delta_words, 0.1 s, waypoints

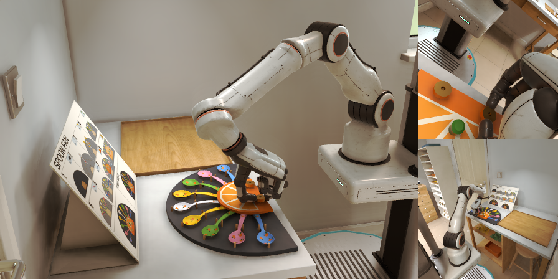R 125 599 973, -1 100 2, 98 0 19, 8, tips 24 44 154, 26 85 157, 9 62 93, -14 58 83, -31 58 75. Base. Camera 627, -1 39 92, 100 2 0

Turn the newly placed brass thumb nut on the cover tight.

R away 2 tipnear 1 ccw 24 open 3t500498500i500502500m500500502r500500502l500500502 B500500500
